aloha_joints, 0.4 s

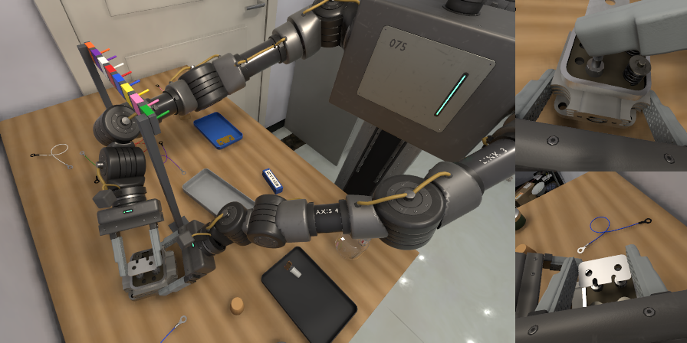R joints 64 26 -42 46 -63 8 -149, 750 -195 105, 42 75 -51, 87 -49 0, 54. L joints 72 -16 -105 42 -16 -28 -77, 719 -192 29, 73 -41 -54, -49 -87 0, 94. Torso joints 698. Base. Camera 753 79 622, -51 -40 -76, -67 74 6
[1.253, -0.280, -1.826, 0.731, -0.272, -0.480, -1.343, 0.85, 1.120, 0.454, -0.728, 0.803, -1.105, 0.135, -2.602, 0.49, 0.698, 0.000, 0.000, 0.000]

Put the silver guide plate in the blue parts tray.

[1.253, -0.282, -1.825, 0.727, -0.275, -0.479, -1.343, 0.75, 1.162, 0.461, -0.764, 0.713, -1.123, 0.194, -2.648, 0.41, 0.698, 0.000, 0.000, 0.000]
